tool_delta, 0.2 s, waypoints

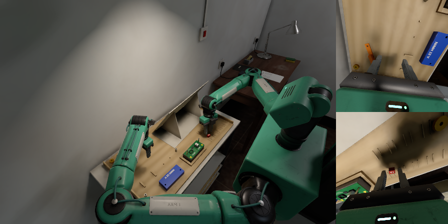R 251 824 768, 9 98 -15, 85 1 53, 32. L -133 755 559, -1 100 0, 75 0 -66, 57. Camera 882, -1 65 76, 100 1 0

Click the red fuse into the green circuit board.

R499499517500500499500 L500500500
